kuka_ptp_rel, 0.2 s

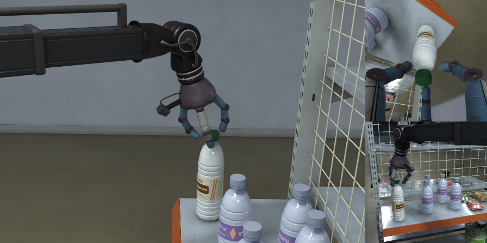R joints -29 183 174 -1 -70 -60, 823 424 981, 31 15 -94, -1 99 16, 58, tips 0 -37 147, 31 18 146, -32 19 147. Torso joints 733. Camera 726 -594 1380, 3 94 -34, 100 -2 3

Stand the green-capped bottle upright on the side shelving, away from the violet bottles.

PTP_REL {A1 0.13, A2 -15.2, A3 -15.2, A4 0.41, A5 6.29, A6 -0.05}
GRIP(72.1)
SET_thumb({thumb_x 0.0, thumb_y -2.0, thumb_z 0.0})
SET_index({index_x 1.7, index_y 1.0, index_z 0.0})
SET_middle({middle_x -1.5, middle_y 1.2, middle_z -0.4})
